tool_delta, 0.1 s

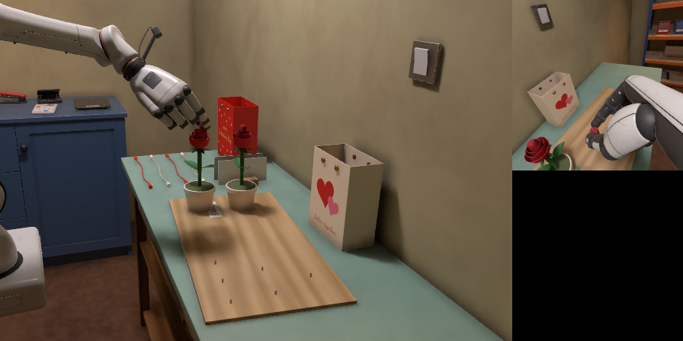R -129 314 1244, 55 75 37, 54 1 -84, 3, tips 22 49 176, 23 81 178, 9 64 89, -15 60 80, -31 59 72. Camera 611, 1 33 94, 100 -4 0

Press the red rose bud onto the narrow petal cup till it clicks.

R519463497508500493497t501512497i502489496m500500500r500500500l501500500
